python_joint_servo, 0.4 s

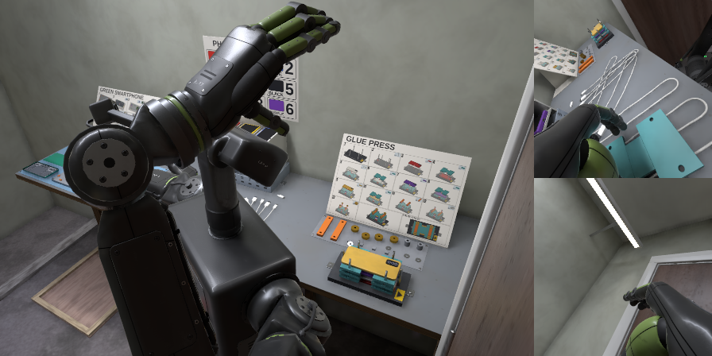R joints 52 139 51 92 -55 73 -140, 54 -198 771, 91 15 -39, 39 4 92, 96, tips 15 -12 123, 21 106 124, 4 106 125, -13 107 122, -28 104 102. L joints 114 115 -115 54 117 -99 -116, 113 674 49, 1 -1 -100, -54 84 -2, 68, tips 15 -5 124, 23 -88 126, 7 -88 125, -10 -41 66, -22 -39 59. Torso joints 445. Base. Camera -173 -555 920, 38 74 -55, 87 -49 -4
right.servo_j([0.899, 2.431, 0.891, 1.599, -0.966, 1.280, -2.438])
right.gripper.move(0.096)
right.move_thumb(0.015, -0.012, 0.123)
right.move_index(0.021, 0.106, 0.124)
right.move_middle(0.004, 0.106, 0.125)
right.move_ring(-0.013, 0.107, 0.122)
right.move_little(-0.028, 0.104, 0.102)
left.servo_j([1.991, 2.013, -2.004, 0.945, 2.051, -1.721, -2.016])
left.gripper.move(0.068)
left.move_thumb(0.015, -0.005, 0.124)
left.move_index(0.023, -0.088, 0.126)
left.move_middle(0.007, -0.088, 0.125)
left.move_ring(-0.010, -0.041, 0.066)
left.move_little(-0.022, -0.039, 0.059)
torso.move(0.445)
base.move(0.000, 0.000, 0.000)

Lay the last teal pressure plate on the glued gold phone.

left.servo_j([1.992, 2.009, -2.007, 0.948, 2.049, -1.717, -2.010])
left.move_thumb(0.015, -0.006, 0.124)
left.move_index(0.023, -0.088, 0.125)
left.move_middle(0.007, -0.089, 0.125)
left.move_little(-0.021, -0.039, 0.059)
